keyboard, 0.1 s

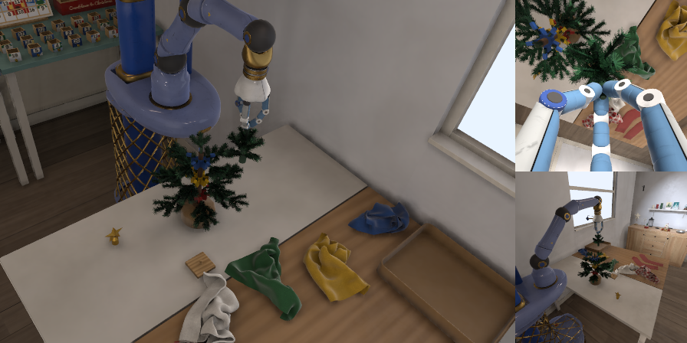R 67 733 966, 0 100 -1, 66 -1 -75, 2, tips 0 -7 146, 9 5 146, -8 4 146. Base. Camera 1211, 9 68 72, 99 -13 0

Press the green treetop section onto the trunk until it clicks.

> a3 w1
